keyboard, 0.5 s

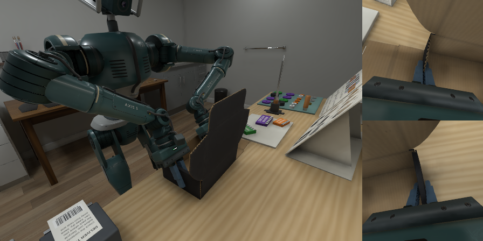R -13 392 411, 35 86 -37, -66 -5 -75, 16. L 144 392 579, 49 76 -43, -66 1 -75, 3. Base. Camera 1224, -2 41 91, 100 5 0

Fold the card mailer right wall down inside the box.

R> r1 i3 l2 x15 L> x3
